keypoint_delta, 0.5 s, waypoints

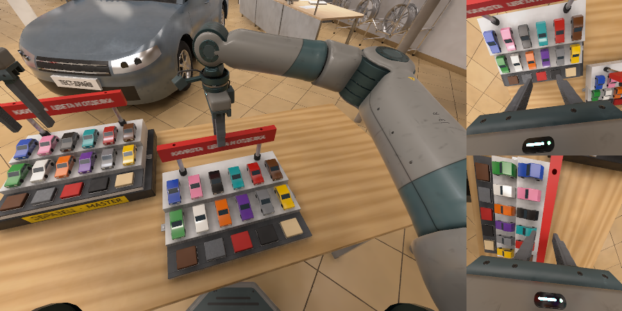R -43 387 424, 0 100 0, -26 0 96, 44. L -516 293 370, 0 100 0, 97 0 26, 64. Base. Head 0 48. Camera 596, 0 75 67, 100 0 0

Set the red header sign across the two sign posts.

R588420491 L500500500500500499500500499 B500500500 E499500
